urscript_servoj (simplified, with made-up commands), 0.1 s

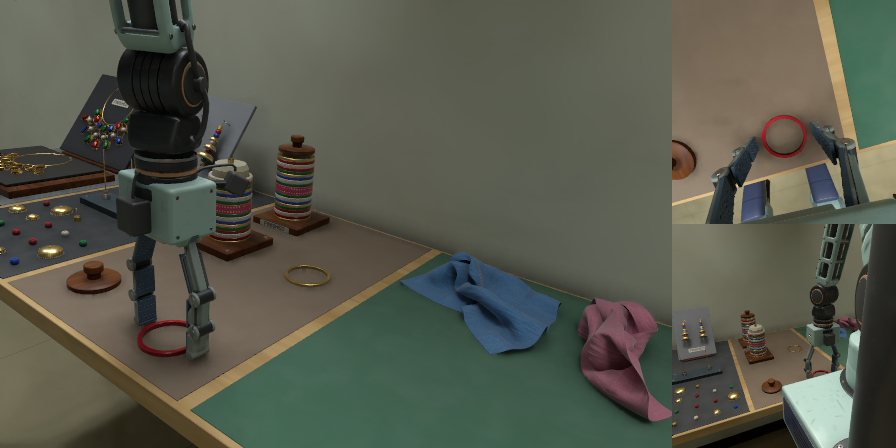R joints 26 33 14 136 -34 14 22, 348 -76 19, 0 -1 -100, -4 -100 1, 90. Torso joints 375. Base. Camera 14 -524 355, 78 53 -34, 59 -80 9
servoj([0.4498, 0.5768, 0.2388, 2.3737, -0.6016, 0.2420, 0.3753])
rq_move(89)
set_torso([0.375])
set_base([0.000, 0.000, 0.0000])

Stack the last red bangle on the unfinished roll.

rq_move(130)
